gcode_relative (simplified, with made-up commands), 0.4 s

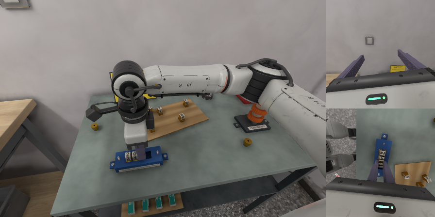R 402 -47 52, 0 1 -100, 99 -17 0, 17. L 480 262 462, 94 -32 -7, -30 -93 22, 128. Base. Head -20 41. Camera 149 -29 453, 70 -26 -66, -34 -94 0

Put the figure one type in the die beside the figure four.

T1 G91 G1 X0.2 Y0.0 Z-7.6 A0.0 B0.0 C0.0 S0.1
